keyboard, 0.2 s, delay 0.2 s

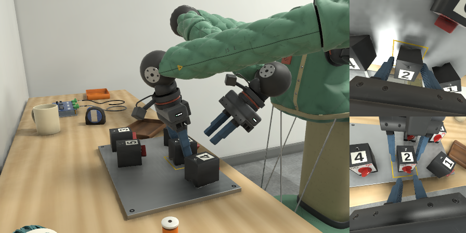R 94 259 723, -72 70 -2, -35 -34 87, 26. L 11 280 704, 24 97 10, -37 0 93, 64. Camera 1130, 0 27 96, 100 2 0

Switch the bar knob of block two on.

R> a5 f5 L> x40
